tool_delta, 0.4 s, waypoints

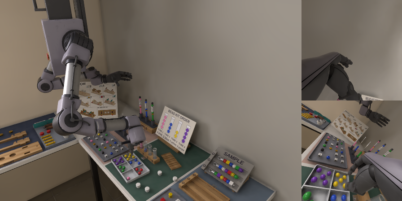R -132 729 971, -7 99 15, -22 -16 96, 9, tips 15 29 125, 22 63 126, 5 44 74, -11 40 66, -27 38 60. L -196 456 1387, 75 22 -62, -65 37 -66, 96, tips 15 12 123, 26 -105 124, 5 -106 125, -16 -106 121, -40 -102 103. Base. Camera 1560, -1 41 91, 100 3 0

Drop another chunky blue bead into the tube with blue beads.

R511486535496502492500t500500500i500500500m500500500r500500500l500500500 Lt500500500r500500500 B500500500
